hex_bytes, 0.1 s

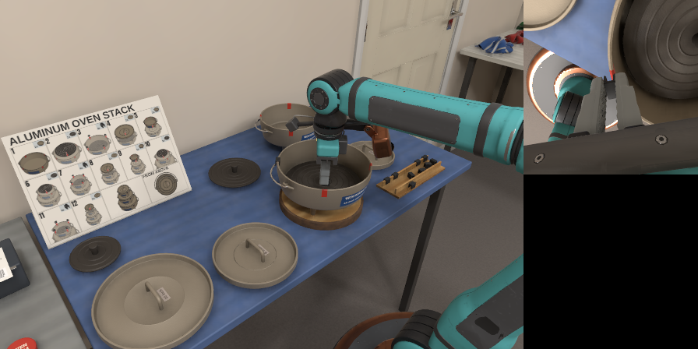R 148 582 832, 1 100 1, 11 -1 99, 12. Camera 762, -1 57 82, 100 1 0

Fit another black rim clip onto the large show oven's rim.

8057FF805800800800FFF
